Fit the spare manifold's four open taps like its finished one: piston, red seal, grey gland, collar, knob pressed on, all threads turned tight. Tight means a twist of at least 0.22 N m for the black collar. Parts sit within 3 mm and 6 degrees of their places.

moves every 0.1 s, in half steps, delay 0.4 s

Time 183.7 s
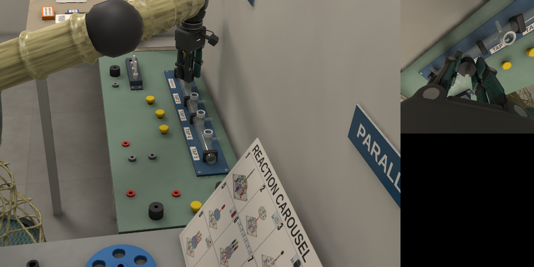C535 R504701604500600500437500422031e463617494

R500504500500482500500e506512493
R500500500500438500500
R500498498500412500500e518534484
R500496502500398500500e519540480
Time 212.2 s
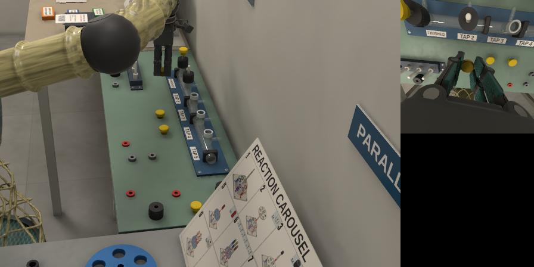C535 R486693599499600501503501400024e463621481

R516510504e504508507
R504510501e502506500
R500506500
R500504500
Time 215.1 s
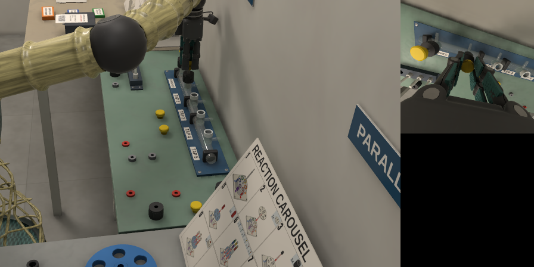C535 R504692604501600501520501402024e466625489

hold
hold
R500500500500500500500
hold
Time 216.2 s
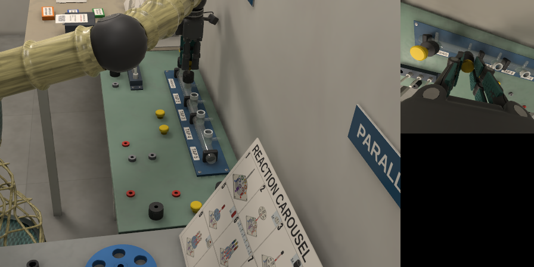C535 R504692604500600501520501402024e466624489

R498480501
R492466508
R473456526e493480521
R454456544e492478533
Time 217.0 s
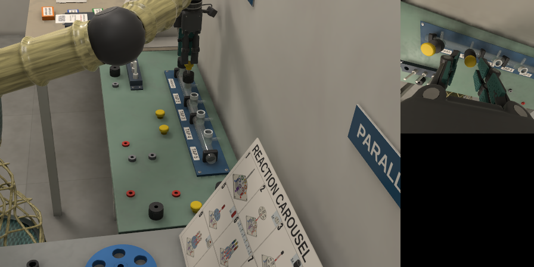C535 R501685606500600501520501402042e465621491

R425510570e493492562
R425518570e493496562
R428526569e494504565
R435538564e495510561
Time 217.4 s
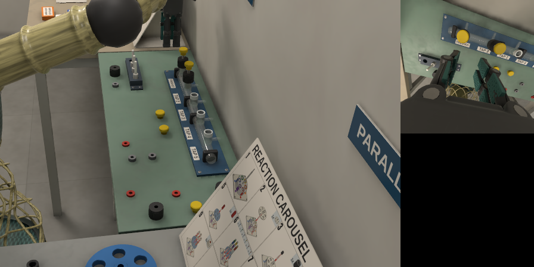C535 R487680621500600501520501402042e462616502

R446550553e499516553
R460552538e503520540
R479544520
R492530506
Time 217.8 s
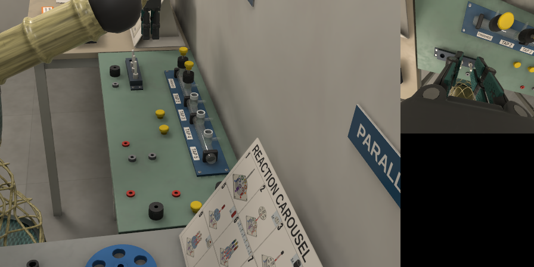C535 R470684636501600500520500402028e461615516

R498516501
R500506500
hold
hold
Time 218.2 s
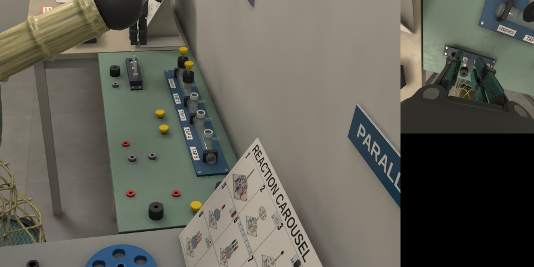C535 R461695645500600500520500402028e461618525

hold
R498516500
R498532500
R500542500e509524504
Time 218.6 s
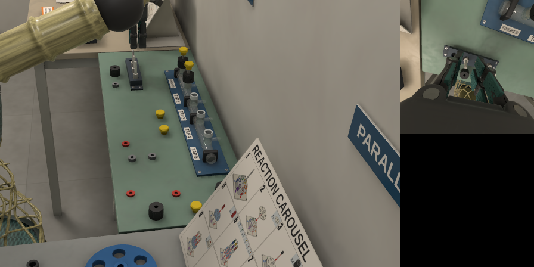C535 R461697645500600501520501402028e461619526

R500540500e509524504
R500530500e505516503
R500516500
hold
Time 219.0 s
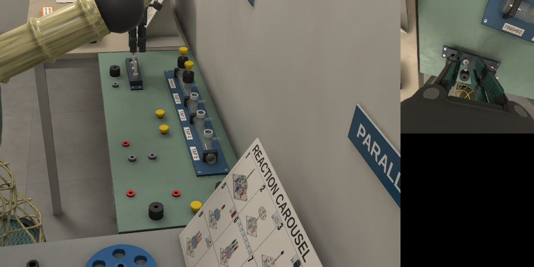C535 R461700645500600501520501402028e461620526

hold
R498500500500500500472
hold
R500500500
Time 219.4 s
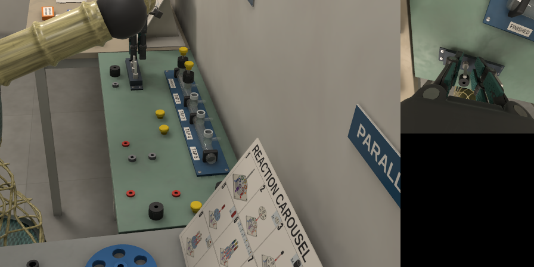C535 R461707645500600501520501402028e463624527

hold
hold
hold
R500488500
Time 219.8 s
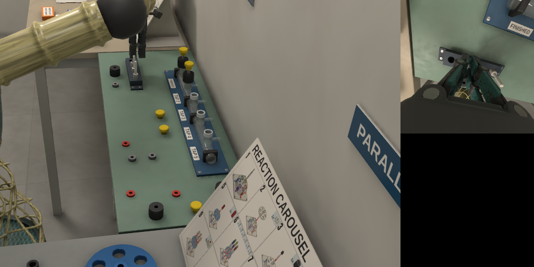C535 R461707645500600501520501402007e463624527

R500472500
R500446500e493478494
R500424498e490472491
R510416486e488466481
R521418472e491468469
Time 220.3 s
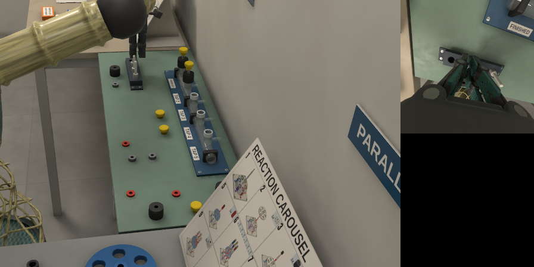C535 R461706645500600501520501402006e463624527

R538432454e497476452
R551448436e503484439
R557464427e505492431
R560474424e506498432
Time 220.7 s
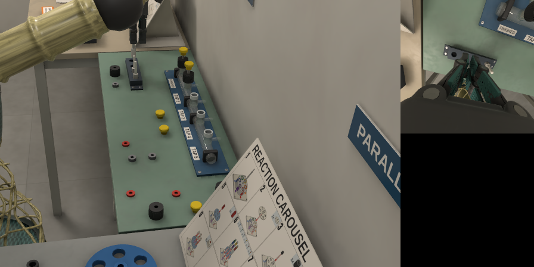C535 R462692644500600501520501402006e460617524

R562484423e506504432
R565490421e504506433
R565496421e504508435
R562498423e503510437
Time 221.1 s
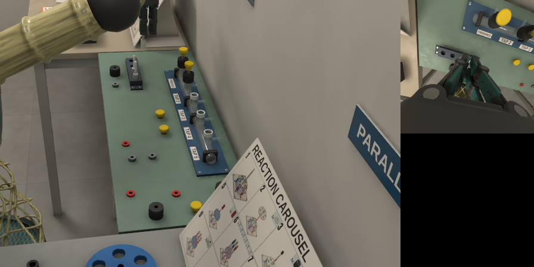C535 R472679631500600501520501402006e461613511

R562502423e503512439
R565506421e501516438
R565508421e500516442
R562512423e499518444
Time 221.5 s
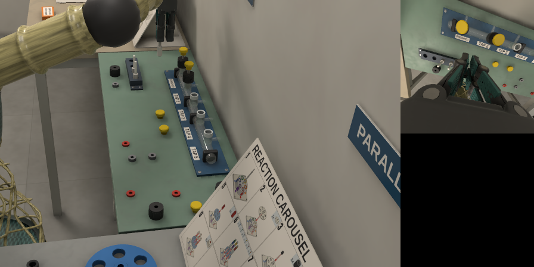C535 R486677614500600501520501402006e462615495

R556516429e500518451
R550518438e500518459
R536516455e500514473
R521514474
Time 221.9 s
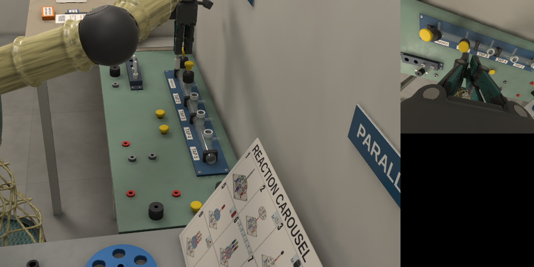C535 R499678598500600501520501402006e462618481

R506510491
R500508500
R500506502
R500504500
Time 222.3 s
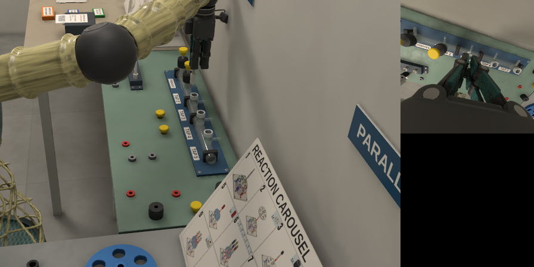C535 R511682583500600501520501402006e462622472

hold
hold
hold
R500510500
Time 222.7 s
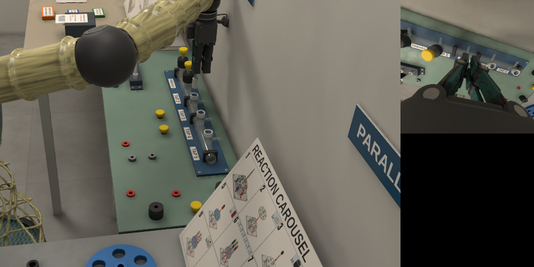C535 R512684581500600501520501402006e462623471

R500520500
R500524500
R500522500e506516499
R500520502
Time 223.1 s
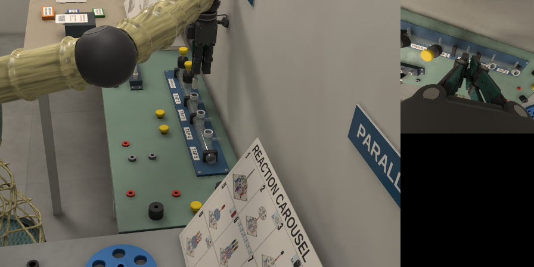C535 R512684581500600501520501402006e462623471

R500522500
R498524500
R498528501
R500528502
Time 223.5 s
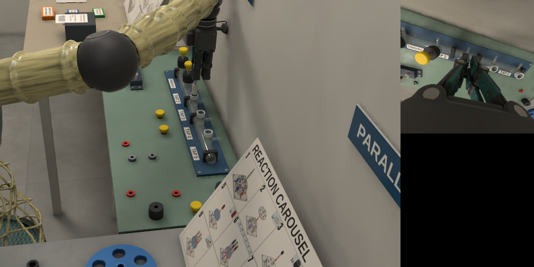C535 R512689581500600501520500402006e463625471

R500522500
R500514500e504512499
R500506500
R500504500
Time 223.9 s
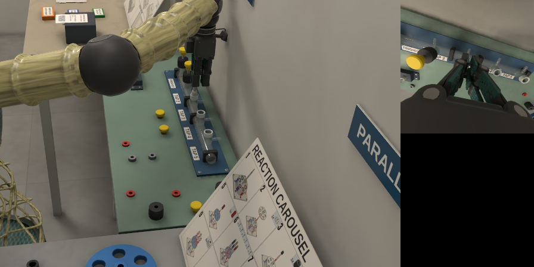C535 R512695581500600501520501402006e464627471

hold
hold
R500500500
hold
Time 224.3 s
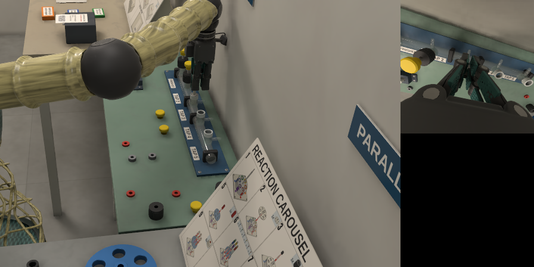C535 R512697581500600501520501402006e465629471

hold
hold
R500500500500500500530
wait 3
R500494502
R500484502
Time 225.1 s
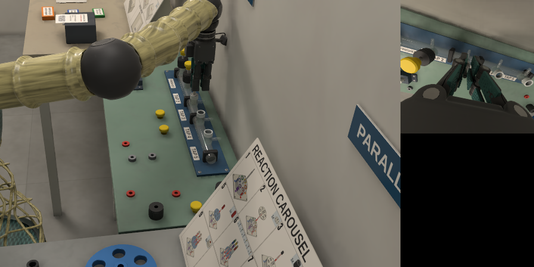C535 R512697581500600501520501402020e465629471

R498470500
R493456494e493482496
R479454485e488482481
R457470467e482482456
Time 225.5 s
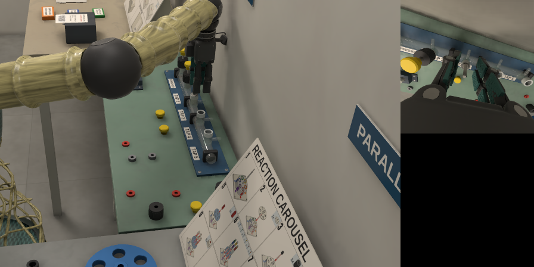C535 R512697581500600501520501402036e464629471

R436490449e474486436
R425510438e473496425
R421524435500500502500e472502423
R419530437e471506425
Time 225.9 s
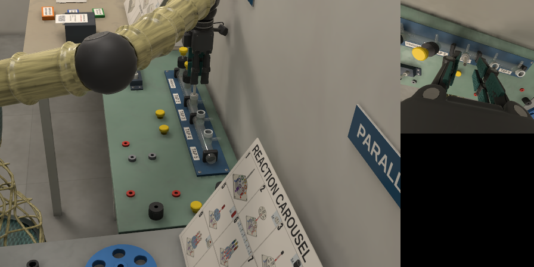C535 R509688579500600501520501402036e463625469

R419536437e471512427
R423542438e470516429
R425546438e470518431
R424550440e471520435
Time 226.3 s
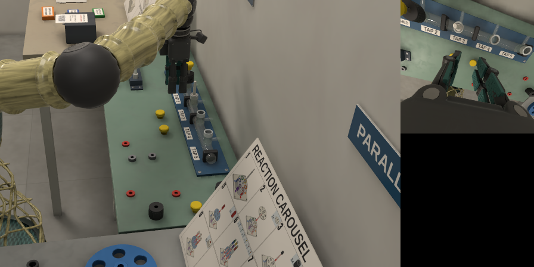C535 R495690567501600501520501402036e457623453

R427552443e472524439
R436554449e476526449
R450552461e482526463
R468542478e491520477
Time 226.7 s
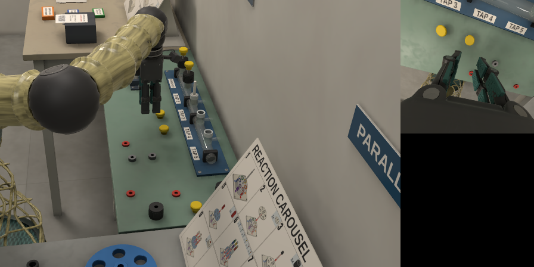C535 R476700552501600501520501402036e450626437

R484528490e498514491
R495514497
R500506500
hold
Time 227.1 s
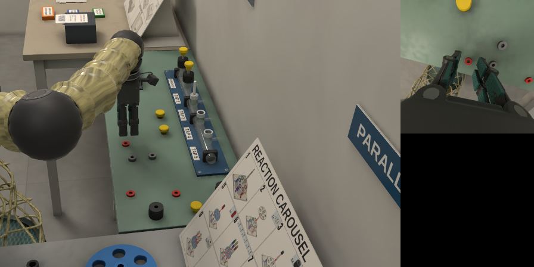C535 R464710543500600501520501402036e444631425

hold
hold
R502512500
R502524499
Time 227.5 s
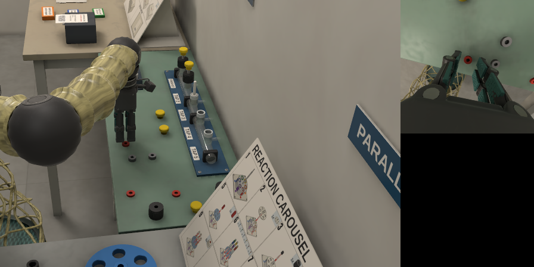C535 R462715541500600501520501402036e444633424

R502528499
R500528500
R500520502e506514499
R500512502
hold
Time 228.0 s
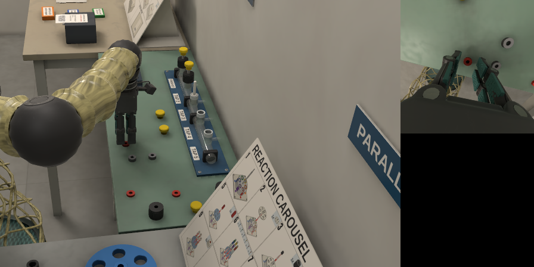C535 R463717541500600501520501402036e445634424

hold
R500502500500500500475
hold
hold
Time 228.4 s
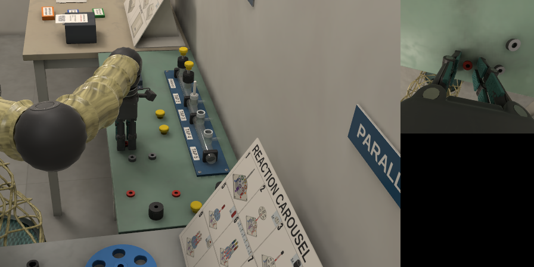C535 R463722541500600501520501402036e446637425

hold
hold
hold
R501488502
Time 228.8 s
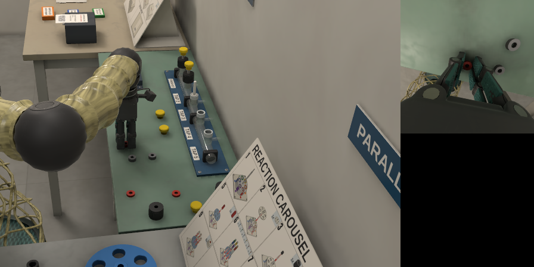C535 R463722541500600500520500402021e446637425

R505472505
R519452517e501478513
R536436531e510474527
R551434545e518470544
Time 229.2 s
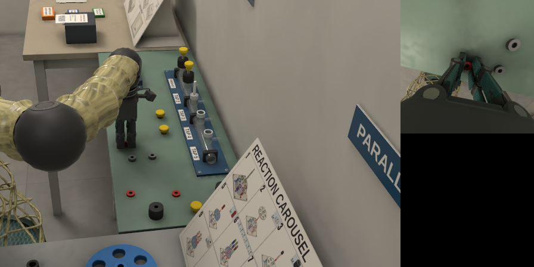C535 R463722541500600500520500402017e446637425

R561438554e525470556
R568444558e528474562
R572448561e529478565
R571452563e529482567
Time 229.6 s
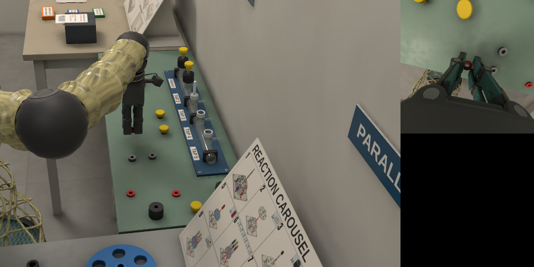C535 R469710546500600501520501402017e446632428

R573456563e528484571
R573460563e527488573
R573462565e527492575
R571468563e525494574
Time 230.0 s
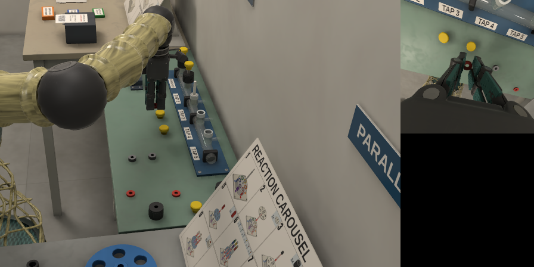C535 R484698559499600500520501402017e452627441

R565476555e520496569
R548490541e515500549
R527500525e509504529
R512506509
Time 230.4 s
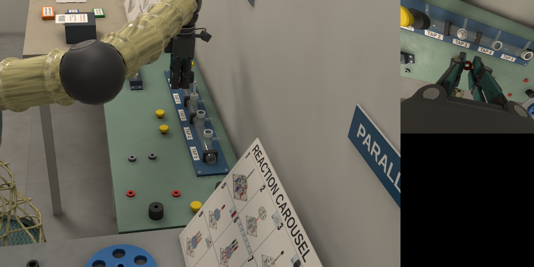C535 R500689573499600500520501402017e458624457

R504508501
R500506500
R498506500
hold
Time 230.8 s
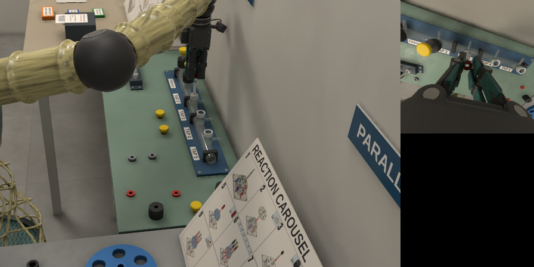C535 R508687580499600500520500402017e462624469

R500500500
hold
hold
R500506502
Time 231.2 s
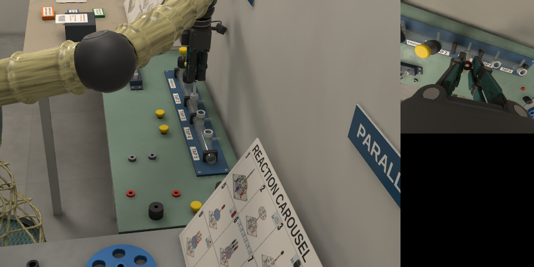C535 R509688581500600501520500402017e462624469

R500510502
R500512500
R500510500
R500508500
R500506500
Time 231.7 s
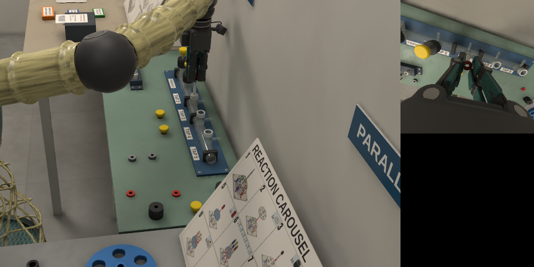C535 R509689581500600500520500402017e462625469

hold
hold
hold
R500510502
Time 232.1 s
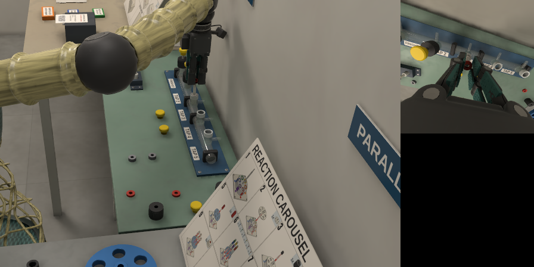C535 R509691581500600501520501402017e463625469

R500522502e506514499
R500532500e507520498
R500536500e507520498
R498532500
R500526502
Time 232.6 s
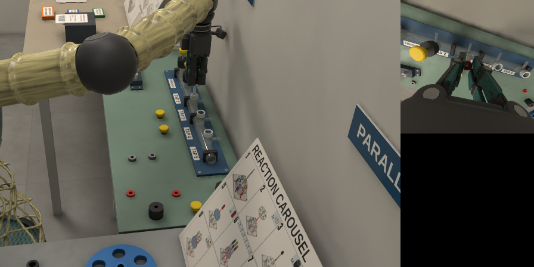C535 R509693581500600501520501402017e463626469

R500516500
R500508500
hold
hold
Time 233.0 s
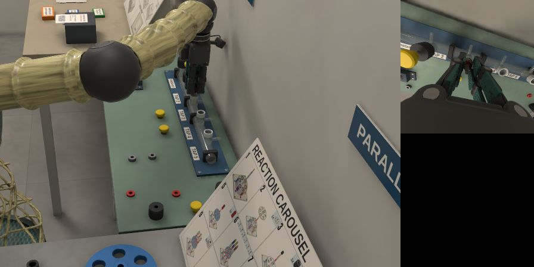C535 R509700581500600501520501402017e464630469

hold
R500500500500500500519
hold
hold
hold
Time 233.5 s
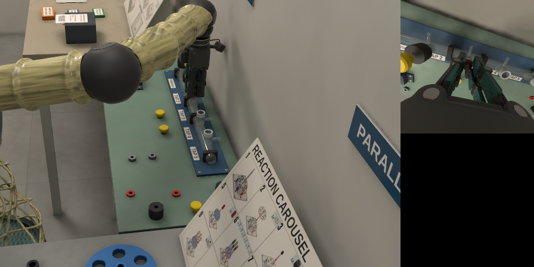C535 R509702581500600501520501402017e465630469

R498492501
R498480501
R500460500e494484501
R500436500e492476500
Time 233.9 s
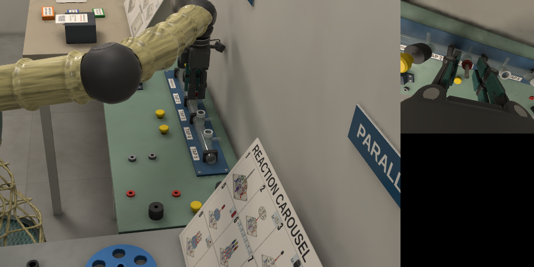C535 R509702581500600501520501402036e465630469

R493430504e489468503
R478438513e490470508
R456456528e493476513
R434470542e495474521
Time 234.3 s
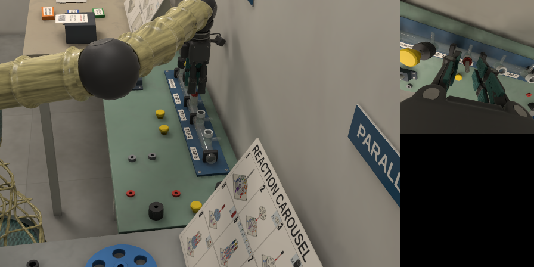C535 R509696581500600501520501402036e464628469

R417484552e495472530
R408496556e496476532
R408506556e500484535
R412514555e501488539
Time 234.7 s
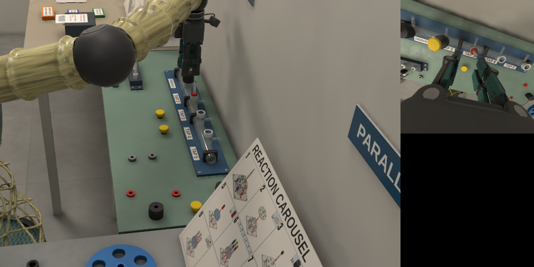C535 R502684585500600501520501402036e462622470

R412520555e502490544
R412526555e505494548
R415532553e506496551
R417542552e505500555
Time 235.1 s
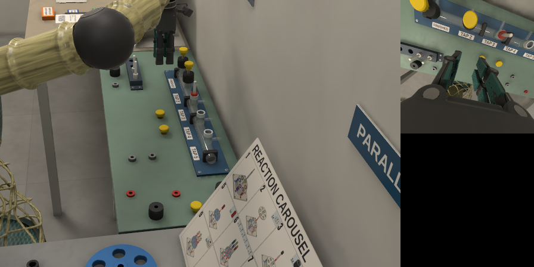C535 R482684597500600500520500402036e461617477

R420550548e507508555
R427560546e509514558
R439568539e509518554
R454574528e511526546
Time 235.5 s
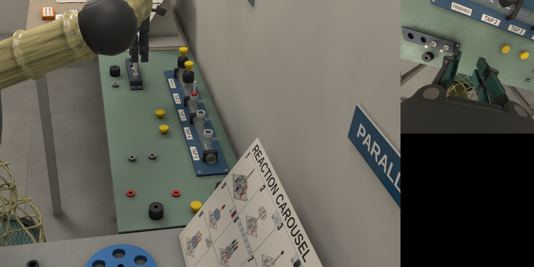C535 R463690609500600500520500402036e461615488

R471566518e511526531
R486548507e508522516
R495528503e506514508
R500514500
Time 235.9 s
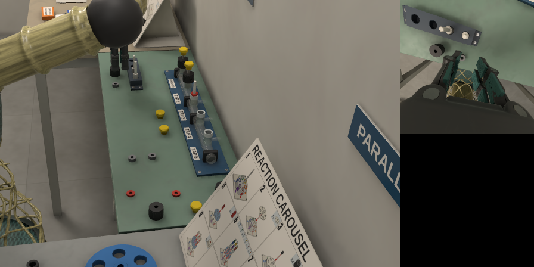C535 R448704618500600500520500402036e463617500

R500506500
hold
hold
hold
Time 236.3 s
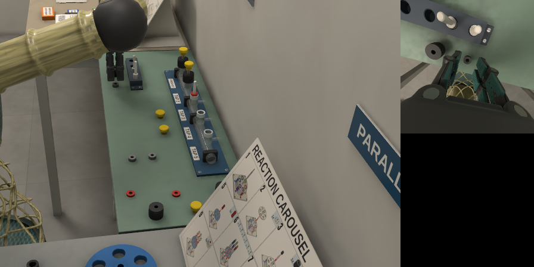C535 R446713620500600501520501402036e465621505

R500512500
R500524500
R500530500
R500528500e507520506
R498522500
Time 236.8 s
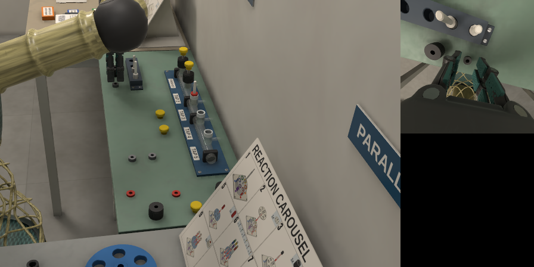C535 R446714620500600501520501402036e465622505

R500512500
hold
hold
R500500500500500500476
